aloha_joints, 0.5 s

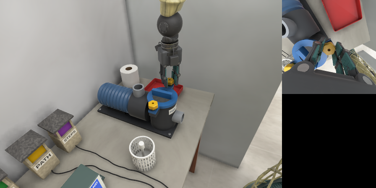R joints 135 23 -25 124 20 -8 40, 499 -509 189, 0 0 -100, -100 5 0, 33. Torso joints 820. Base. Camera 737 41 596, -15 -77 -62, -96 27 -11
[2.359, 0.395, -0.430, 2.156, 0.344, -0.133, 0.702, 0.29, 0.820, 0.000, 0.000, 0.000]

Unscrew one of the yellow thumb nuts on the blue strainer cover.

[2.385, 0.456, -0.400, 2.146, -0.195, -0.149, 0.108, 0.00, 0.820, 0.000, 0.000, 0.000]
